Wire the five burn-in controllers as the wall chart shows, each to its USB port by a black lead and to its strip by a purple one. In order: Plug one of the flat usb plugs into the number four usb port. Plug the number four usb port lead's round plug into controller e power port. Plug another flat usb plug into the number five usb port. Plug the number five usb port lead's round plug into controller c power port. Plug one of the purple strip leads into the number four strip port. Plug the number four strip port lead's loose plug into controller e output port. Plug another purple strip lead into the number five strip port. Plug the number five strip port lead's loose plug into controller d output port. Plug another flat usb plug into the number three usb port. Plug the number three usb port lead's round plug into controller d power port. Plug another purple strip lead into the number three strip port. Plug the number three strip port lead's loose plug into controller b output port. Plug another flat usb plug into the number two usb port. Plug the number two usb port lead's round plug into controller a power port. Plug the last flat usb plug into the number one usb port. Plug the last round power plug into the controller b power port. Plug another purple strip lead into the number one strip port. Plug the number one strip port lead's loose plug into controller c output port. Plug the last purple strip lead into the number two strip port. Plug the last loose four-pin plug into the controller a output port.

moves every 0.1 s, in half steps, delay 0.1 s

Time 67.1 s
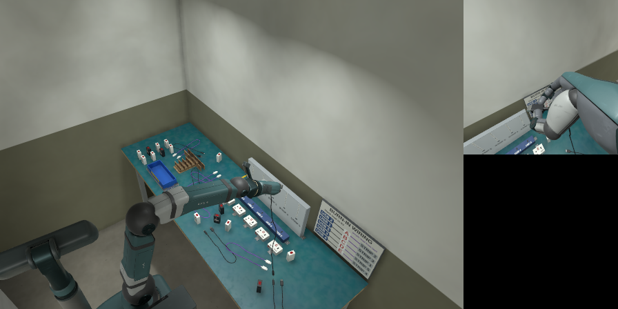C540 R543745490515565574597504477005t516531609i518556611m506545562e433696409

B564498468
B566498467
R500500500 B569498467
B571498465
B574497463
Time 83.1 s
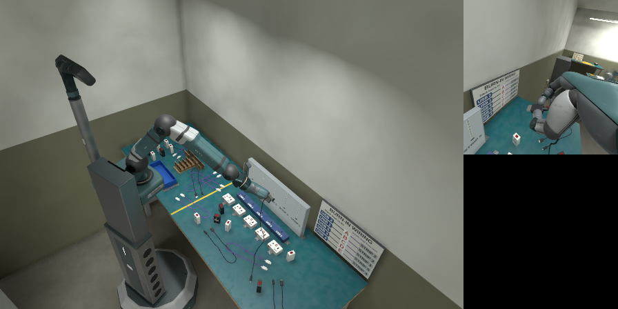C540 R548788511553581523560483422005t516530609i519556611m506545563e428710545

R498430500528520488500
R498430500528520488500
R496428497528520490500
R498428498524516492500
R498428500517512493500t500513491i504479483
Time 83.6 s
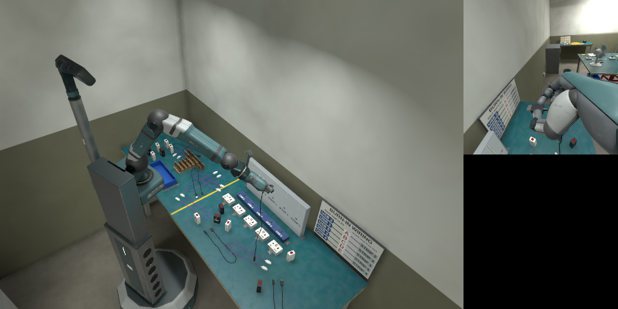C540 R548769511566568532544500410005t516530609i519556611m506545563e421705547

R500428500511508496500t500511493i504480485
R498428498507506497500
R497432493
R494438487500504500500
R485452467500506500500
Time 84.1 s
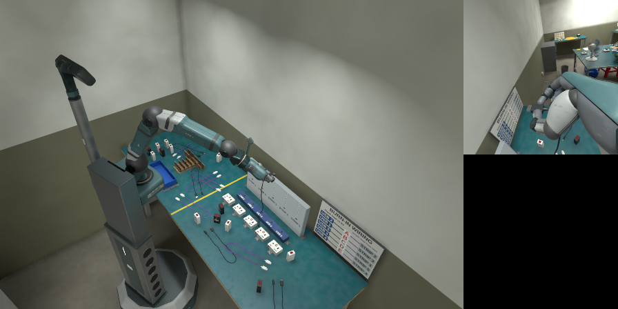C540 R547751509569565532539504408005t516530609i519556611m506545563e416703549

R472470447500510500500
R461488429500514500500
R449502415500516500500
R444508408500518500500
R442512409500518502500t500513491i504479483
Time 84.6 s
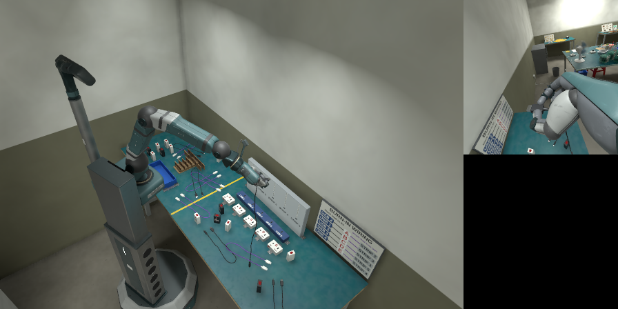C540 R537748491573565523527504404005t516530609i519556611m506545563e412701546

R446512420500516502500t501516490i505477481
R454516436500514500500t502518488i506475478
R468520458t501516490i505477481
R480524474500504500500t500512492i504480484m500500499
R490528486t500511493i504480485
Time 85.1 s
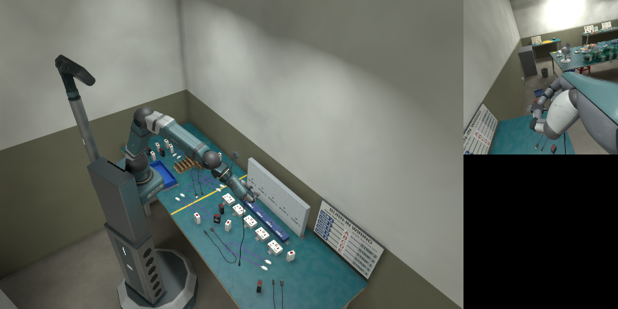C540 R527752477575565516517504402005t516530609i519556611m506545563e409701544

R497530495
R500536500500500500500
R500544500
R501560504
R505576509500498500500
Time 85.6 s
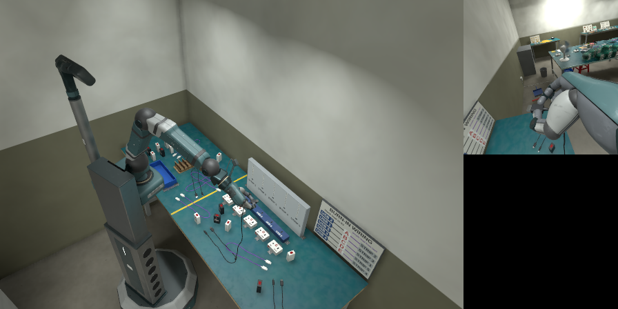C540 R527764476575565516517504402005t516530609i519556611m506545562e411702542

R510592516500496502500
R514596523498494502500
R521588532496490501500
R529574543491486505500
R537556557489480508500
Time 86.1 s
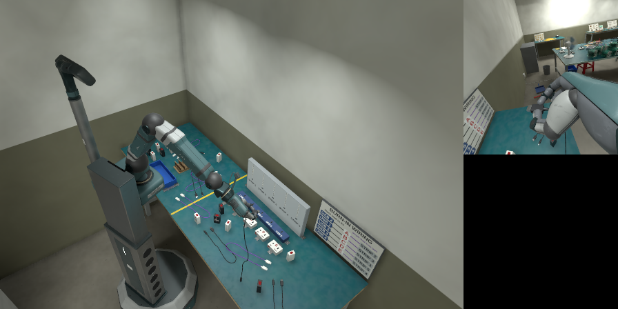C540 R532786484572567519525502403005t516530609i519556611m506545562e420707539

R546542566484474510500
R550532575482472509500
R550528579480470509500
R547526581480470509500t501514490i505478482m500500501
R545526582481470507500t500513492i504479484
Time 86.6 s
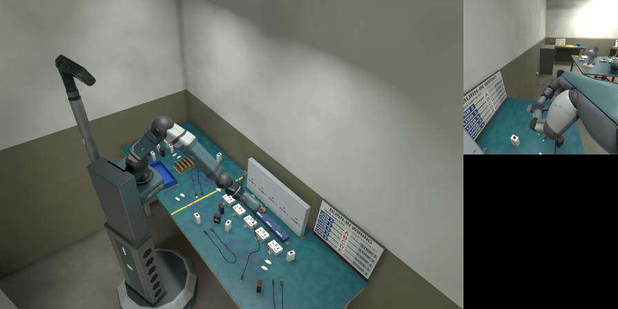C540 R543796502560576524548490413005t516530609i519556611m506545562e429711542

R544528586481470507500
R542526588481470507500
R538528589479470507500t501511492i504480485
R536526589479470505500t501514490i505478482
R533526593479470505500t501514491
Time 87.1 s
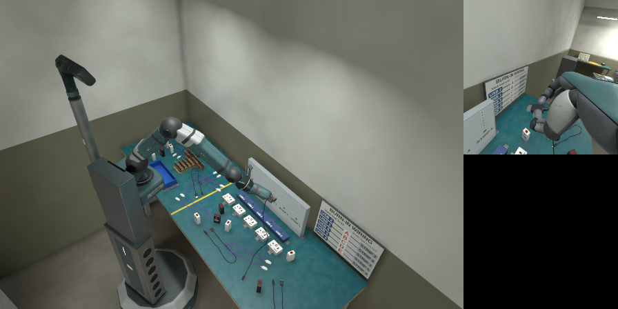C540 R554804524548585524571479433005t517530609i519556611m506545563e437716547

R531526594479470505500t500511492i504480485
R529528594479470505500
R525528593479470503500
R520530586479472503500
R513534579477472502500
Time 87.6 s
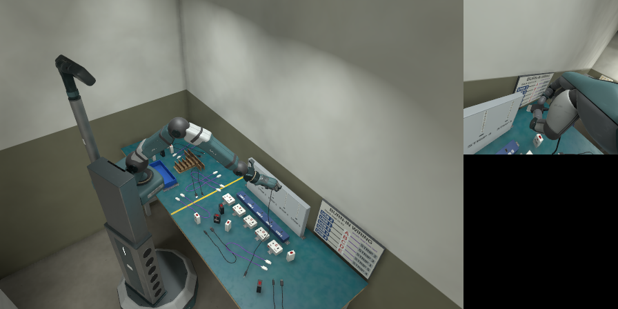C540 R560811547538590518587471459005t517530609i519556611m506545563e444721554

R505536566475472502500
R498538550475476502500
R497526528486486500500
hold
R499500504500498500500
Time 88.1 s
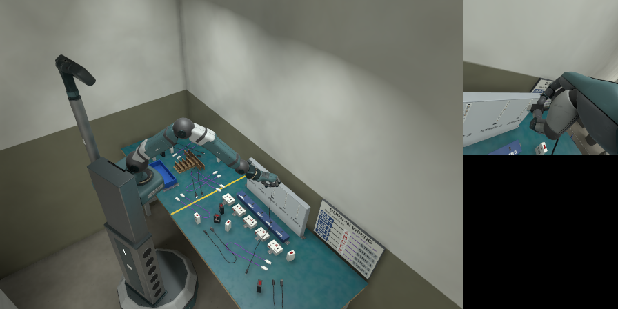C540 R561819557535593510592467479005t517530609i519556611m506545563e447724558

R500498502
R500498500500500500500
R500500500
R499508506496496501500
R495526517484486501500
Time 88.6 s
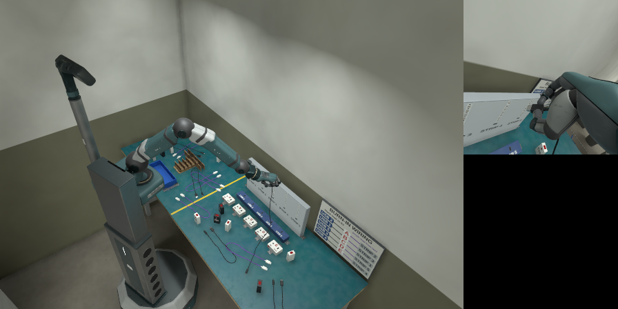C540 R561819558535593509593468481005t517530609i519556611m506545563e447724558

R491542527476478500500
R489550531472476499500
R489550531472476499500
R491546531473476502500
R489548531473476502500
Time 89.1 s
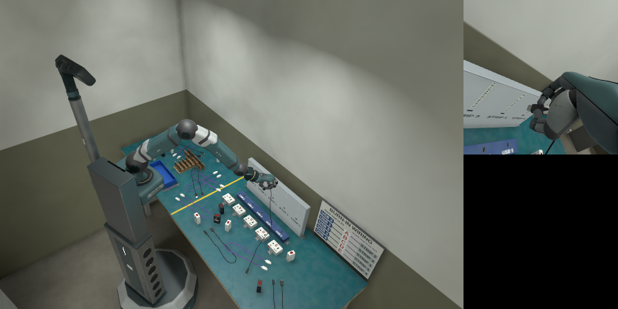C540 R558831564534594494594467508005t517530609i519556611m506545563e451729562

R489548531472474499500
R489550529472476499500
R492552525472476499500
R497558516472478499500
R506566501472480497500
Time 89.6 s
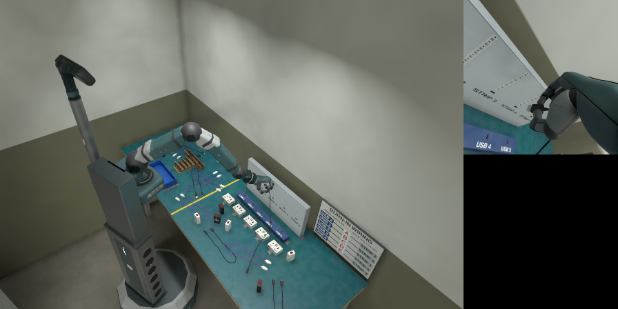C540 R556843570537591479590472535005t517530609i519556611m506545563e455734565

R515574484470480497500
R522584467468482499500
R529588458470484499500t501514491i505478483
R532586457472486499500t501517489i505476480
R529580462476488498500t502520487i506474477
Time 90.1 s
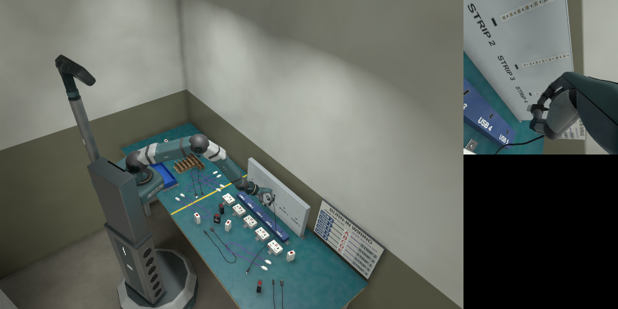C540 R563866561542581459582485556005t517530609i518556611m506545563e465756563

R523572471482492499500t503523484i507472474
R515564482490496498500t503525482i507471471
R508556491t503526481i507470470
R502550498t503525482i507470471
R500544500t502521485i506473475m500500499
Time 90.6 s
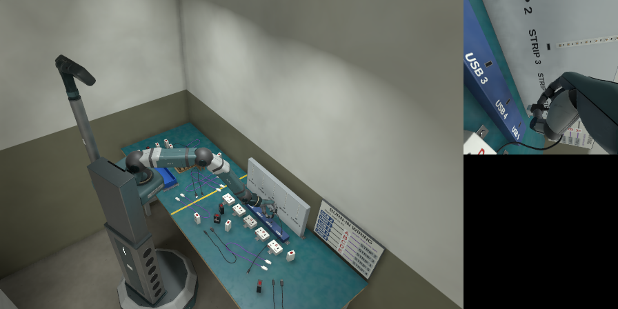C540 R567883557544577454579490560005t517531609i519556611m506545563e468773561

R500536500502500500500t501517488i505475479m500501498
R500524500t501513491i505478483
R500512502t500511492i504480485
R500504502m500500501
hold
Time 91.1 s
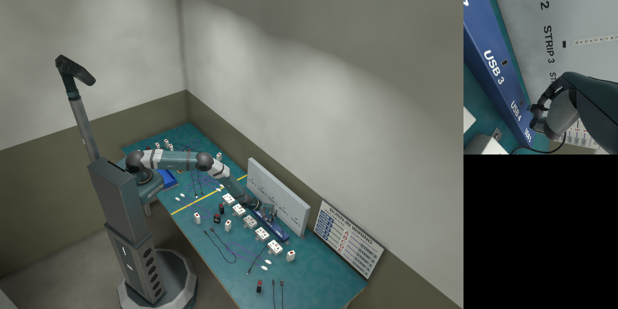C540 R567888557544577454580490560006t517531609i518556611m506546561e468779561

hold
R500502502
R499506504
R501510508500500502500
R500512510501498504500
R498512510
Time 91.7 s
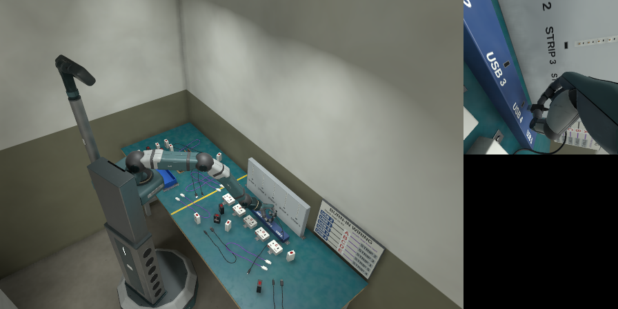C540 R567890558544578455579490560006t517531609i518556611m506546562e468780562

R499510506
R499508504
R500506502
R500506500
R500508500
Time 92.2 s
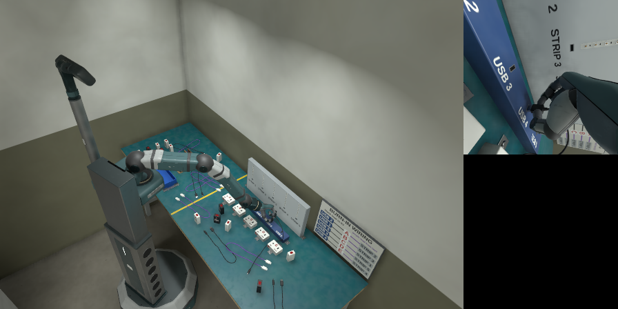C540 R567892559543578455579491560006t516531609i518556611m506546562e468782562

R498510500t501513492i505479484m500499501
R498512500t501516489i505477481
R496512497t502518488i506475479
R496512497500500502500t503521486i507473476
Rt503523484i507471473
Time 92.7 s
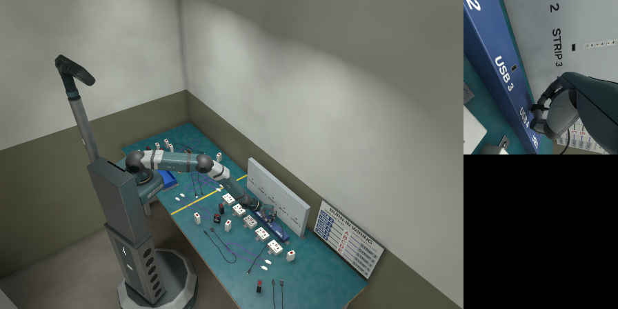C540 R567893559543578455579490560005t516531609i518556611m506545563e468783562

R496512499t504526481i508470470
hold
hold
R496512499i508469471
R496516499
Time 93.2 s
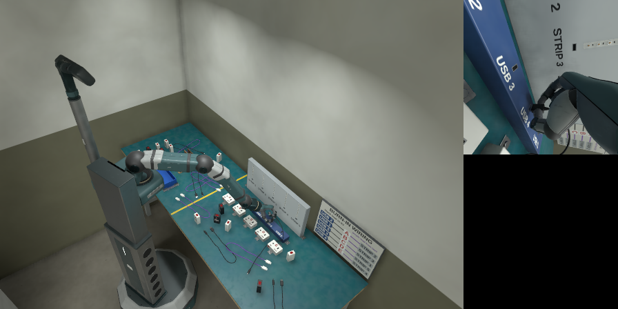C540 R567893559543578455579491560005t516532608i518557610m506545563e468783562

R496518499
R496520497
R496522497t504524483
R496524499
R496520499
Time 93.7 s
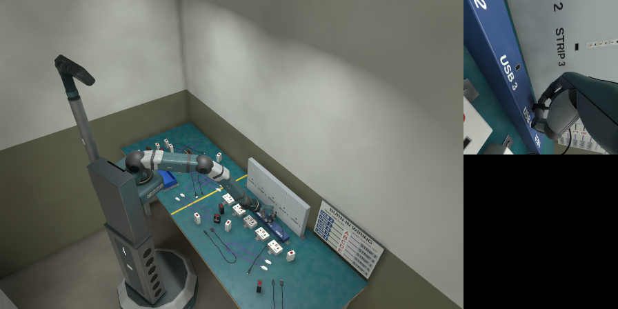C540 R566895559543578455579491560004t515533608i518558611m506545563e468785562

R496522499
hold
R496520499t506524481i508468473
R496514499
R496510499
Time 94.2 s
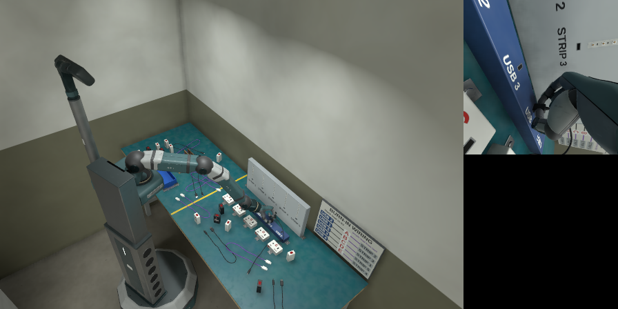C540 R566895559543578455579490560004t515533607i518558611m506545563e468785562

R498506500
R498504500
hold
hold
Rt503514492i504481488
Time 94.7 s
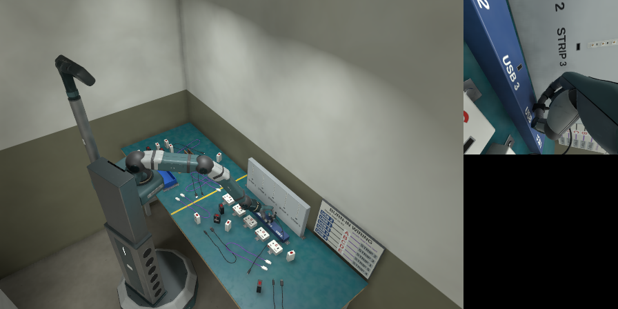C540 R566895559543578455579491560004t515533608i518558611m506545563e468785562

Rt499500500i500499500
Rt500498500i500502500
Rt500495501i500504500
Rt500490499i499512498m500499503
Rt501487498i499514496m500499507
Rt502495498i499509497m500498507
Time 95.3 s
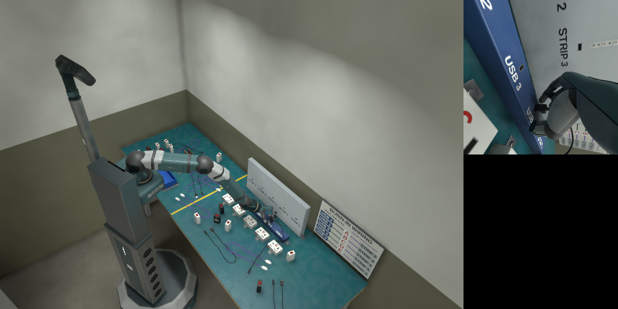C540 R566896559543579455579491560015t515525608i517566610m506544564e468785562

Rt502500499i500502499m500500506
Rt501503500m500500505
Ri500498500m500501504
R498496502m500500504
R493488507
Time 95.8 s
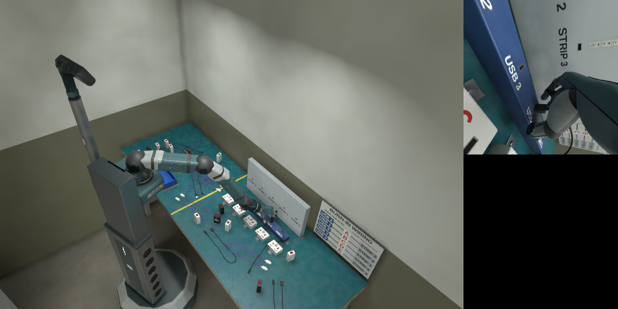C540 R566895559543579455579491560019t517523607i517570608m506544574e468785562

R490480511500498500500m500500502
R488476514m500500499
R486476514500498500500m500500499
R488478512500498500500
R491478507
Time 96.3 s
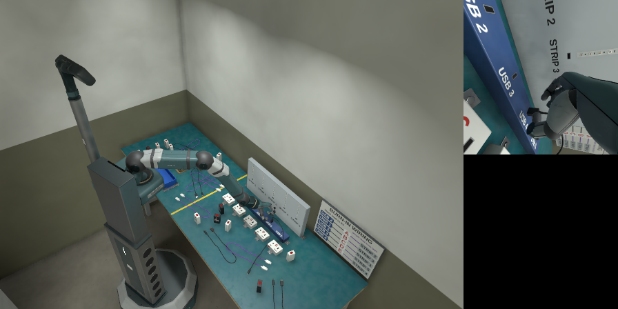C540 R563890562544578456578491562019t517523607i517570608m506543575e468778563

R495476503
R500460500
R500440500
R500416500
R500398500
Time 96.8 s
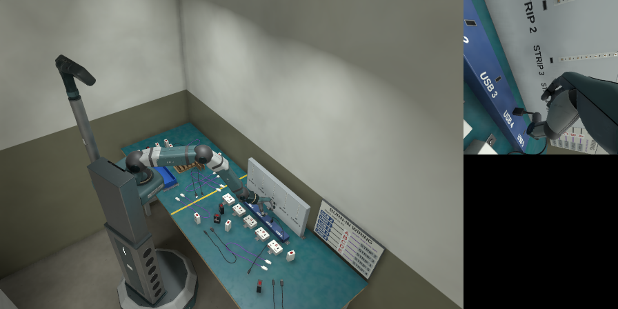C540 R562876563544578456578491562019t517523607i517570608m506543574e466764564

R500392500
R498392502500498502500
R492402509497496504500
R486414522495492507500
R475434538492486513500
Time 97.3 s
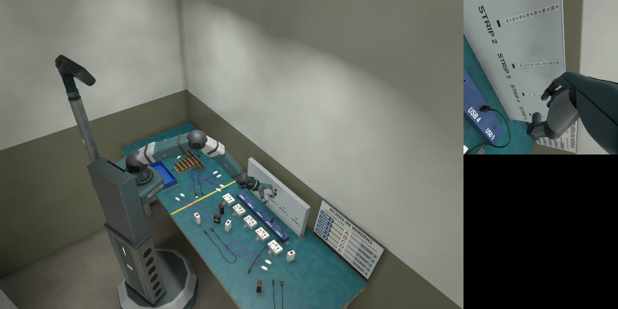C540 R561850565544578456576494564019t517523607i517570608m506543574e459742565

R465452553487482518500
R462468561485478520500
R461478566484476522500
R460484568484474522500
R461486566484474522500
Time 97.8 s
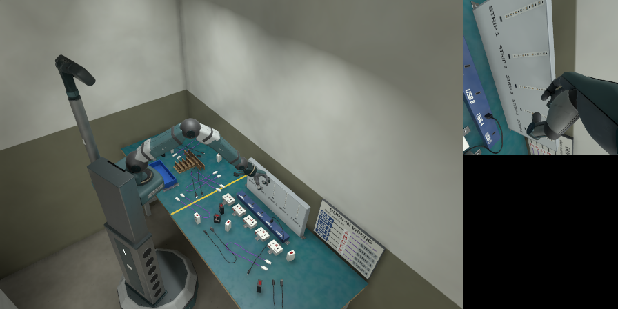C540 R551841581539579454561515578019t517523607i517570608m506543574e452732572

R461486564485474520500
R463482565485472520500
R463486563485472520500
R464492561485472520500
R464502561485472520500
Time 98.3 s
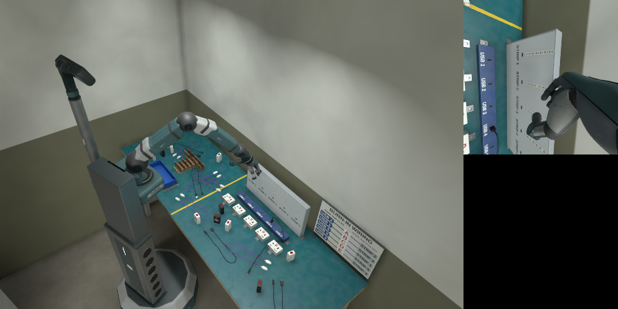C540 R541838597537579452535536586019t517523607i517570608m506543574e448728579

R462512561485472520500
R460518556485472518500
R459516554487472518500
R453510553487472518500
R451502551487470518500
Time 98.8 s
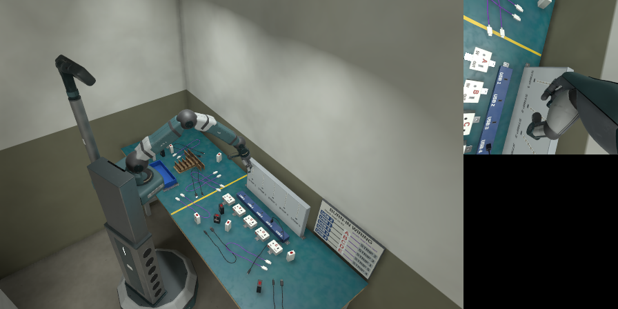C540 R530841611537579451505551586019t517523607i517570608m506543574e447730587

R451496549487470518500
R450494546487470518500
R450494544487470518500
R450494542487472518500
R449494540487472518500
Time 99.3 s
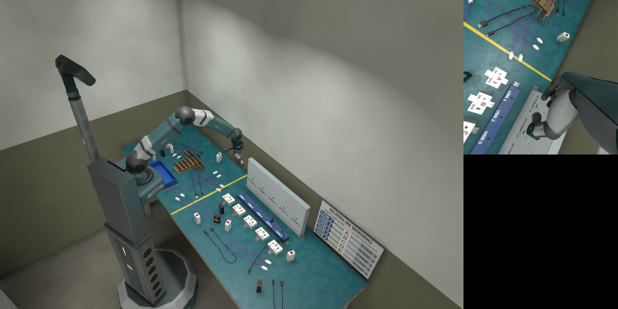C540 R517840623538579452474559576019t517523607i517570608m506543574e444730594

R447494538487470518500
R447492538487470518500
R447492536487470518500
R448494534487470518500
R446494532489470518500
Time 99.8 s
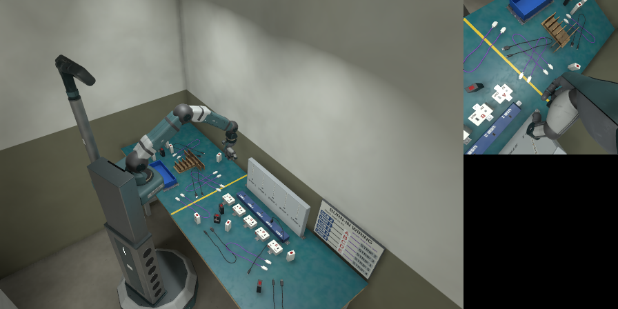C540 R503838633538580454445560558019t517523607i517570608m506543574e440731601

R446494530489470518500
R447492528489470520500
R447494526489472520500
R447494524489472520500
R448494522489472520500
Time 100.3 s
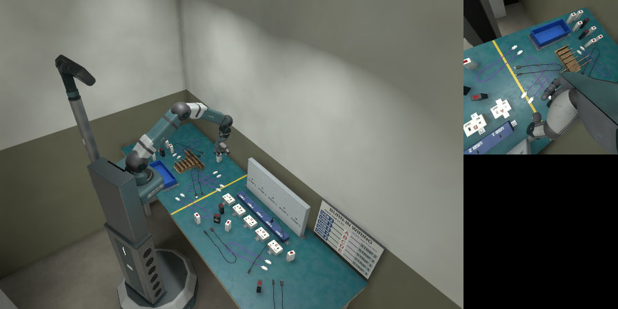C540 R489836641536582455422553534019t517523607i517570608m506543574e437733608

R446492521489470520500
R448494518491472519500
R455494515491476517500
R466496511492482513500
R479498507494488509500
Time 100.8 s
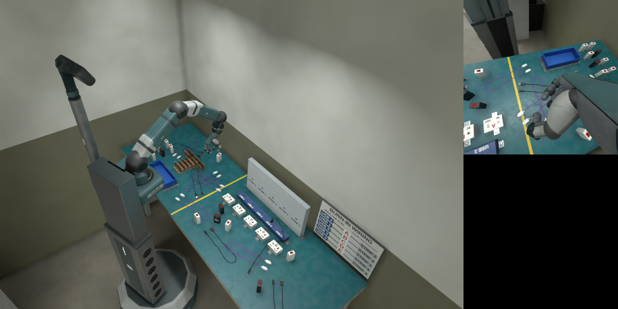C540 R476835646534584457410542510019t517523607i517570608m506543574e433735614

R488500502497494506500
hold
hold
hold
hold
B499500496
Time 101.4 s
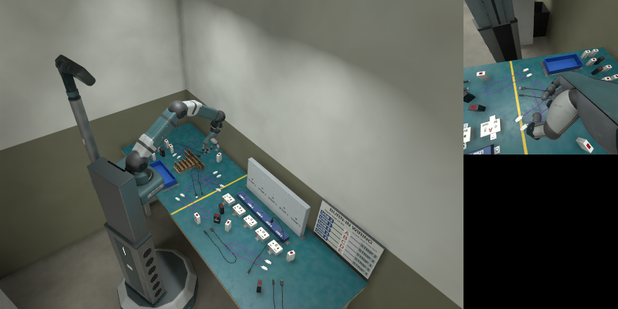C540 R475835646533584456408540507019t517523607i517570608m506543574e432735614

B498500490
B496500482
B494500474
R502498498 B491500466
B490500459
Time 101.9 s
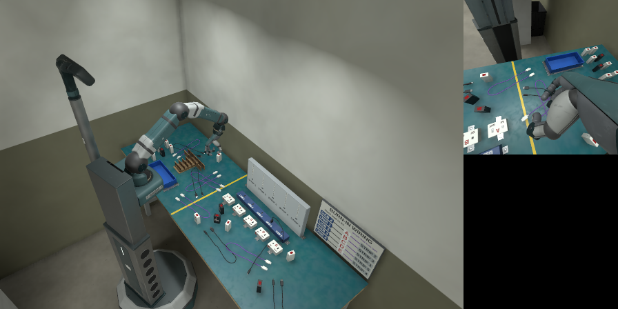C540 R479835638530584455409540512019t517523607i517570608m506543574e434735610

B488500453
R500500498 B487501446
B486501440
B485501435
R502500498 B483501431
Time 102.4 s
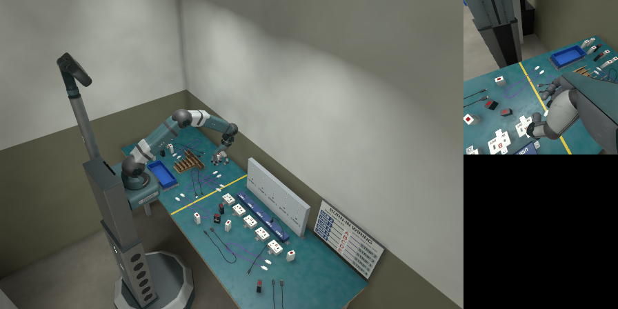C540 R491834608520584449414540532019t517523607i517570608m506543574e441735589

R500500498 B481501426
B480501422
B480502419
B480502416
B479502415
